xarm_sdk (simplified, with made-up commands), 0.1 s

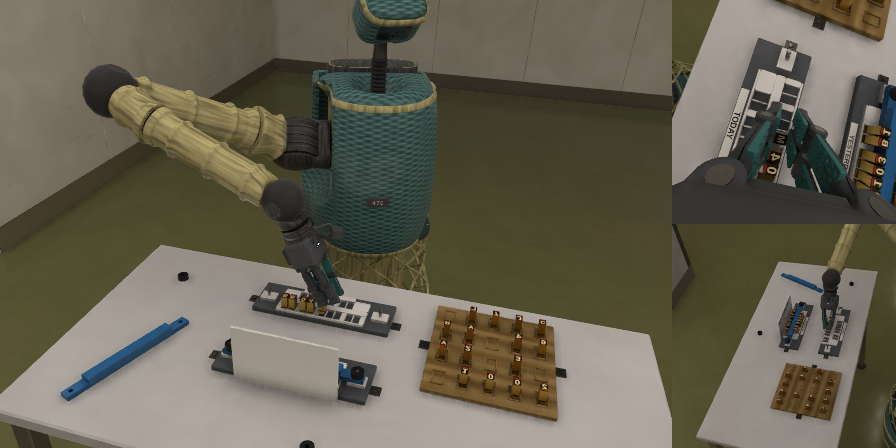R 586 -143 951, 13 41 -90, 96 -30 0, 18. Base. Camera 1622 -180 1703, -87 4 -49, 3 100 2
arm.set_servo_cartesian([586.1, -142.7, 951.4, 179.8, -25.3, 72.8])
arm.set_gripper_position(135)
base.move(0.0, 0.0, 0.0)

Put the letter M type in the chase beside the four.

arm.set_servo_cartesian([586.2, -143.2, 949.1, 179.8, -25.3, 72.3])
arm.set_gripper_position(0)
base.move(0.1, 0.0, 0.0)
